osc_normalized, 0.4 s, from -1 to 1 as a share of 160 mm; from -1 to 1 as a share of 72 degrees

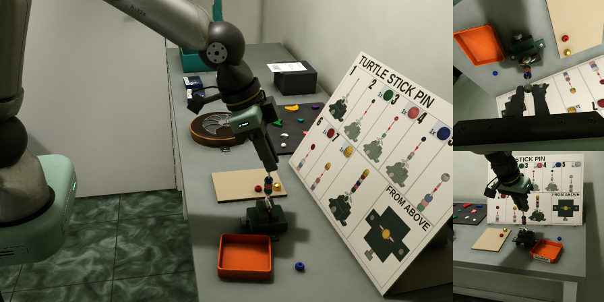R 559 -187 1025, 38 -13 -92, 34 94 0, 15. Camera 375 -838 1436, 14 85 -50, 99 -16 0

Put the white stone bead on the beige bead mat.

[-0.042, 0.121, 0.140, 0.000, 0.000, 0.010, 0.77]
